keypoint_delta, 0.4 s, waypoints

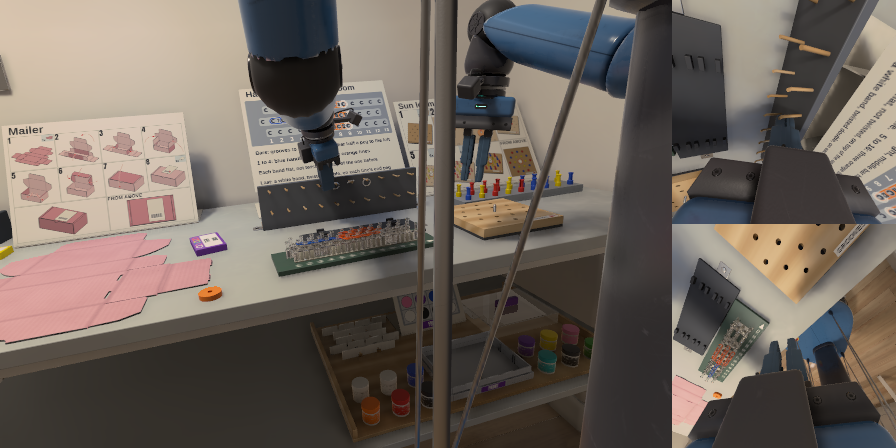R 222 117 634, -12 99 1, 91 11 -41, 12. L -33 154 849, 5 89 45, -31 -42 85, 1. Base. Camera 250, -2 28 96, 100 8 0

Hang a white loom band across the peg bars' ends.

L503494487499497505502501497 B500500500
